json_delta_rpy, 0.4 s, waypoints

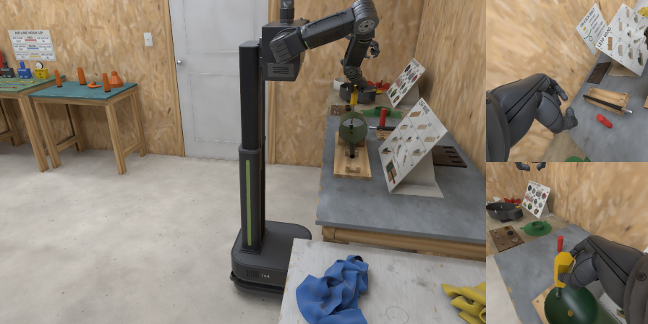R 378 126 1138, -26 47 -85, 89 46 -1, 11, tips 10 25 103, 14 60 105, 5 38 53, -9 36 47, -18 35 43. L 460 362 1251, 18 -11 -98, -85 49 -21, 8, tips 15 -25 90, 15 -54 92, 5 -36 62, -8 -34 55, -18 -33 50. Base. Camera 270 -1672 1595, -23 87 -43, 97 24 -3

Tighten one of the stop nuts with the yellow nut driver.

{"right": {"position": {"x": 0.1, "y": 0.2, "z": -1.6}, "rotation": {"roll": 0.0, "pitch": 0.0, "yaw": -7.0}, "grip": 0.00, "thumb": {"thumb_x": 11.1, "thumb_y": 36.0, "thumb_z": -20.0}, "index": {"index_x": 8.6, "index_y": -45.1, "index_z": -27.0}, "middle": {"middle_x": 0.0, "middle_y": 0.0, "middle_z": -0.1}, "ring": {"ring_x": -0.3, "ring_y": -0.5, "ring_z": -0.4}, "little": {"little_x": 0.5, "little_y": -0.5, "little_z": 0.8}}, "left": {"position": {"x": 0.2, "y": 0.0, "z": -0.1}, "grip": 0.09, "thumb": {"thumb_x": -0.1, "thumb_y": 0.0, "thumb_z": 0.1}, "index": {"index_x": -0.2, "index_y": -0.4, "index_z": -0.1}, "middle": {"middle_x": -0.1, "middle_y": -0.2, "middle_z": 0.3}, "ring": {"ring_x": 0.0, "ring_y": -0.1, "ring_z": -0.3}, "little": {"little_x": 0.2, "little_y": 0.2, "little_z": -0.6}}, "base": {"forward": -0.1, "left": 0.0, "turn_left": 0.0}}
